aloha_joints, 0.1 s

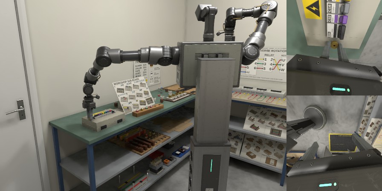R joints -30 146 61 116 -77 47 101, 417 -259 532, 0 0 -100, 90 -44 0, 110. L joints 53 96 -104 72 -41 18 -156, 170 788 88, 0 1 -100, -75 -66 0, 24. Torso joints 903. Base. Camera -1313 387 635, 97 1 -25, 1 -100 -1
[0.920, 1.678, -1.823, 1.250, -0.711, 0.306, -2.715, 0.21, -0.521, 2.554, 1.064, 2.023, -1.344, 0.819, 1.756, 1.00, 0.903, 0.000, 0.000, 0.000]

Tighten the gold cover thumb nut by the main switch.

[0.922, 1.675, -1.817, 1.254, -0.718, 0.300, -2.712, 0.35, -0.522, 2.555, 1.062, 2.020, -1.345, 0.818, 1.752, 1.00, 0.903, 0.000, 0.000, 0.000]
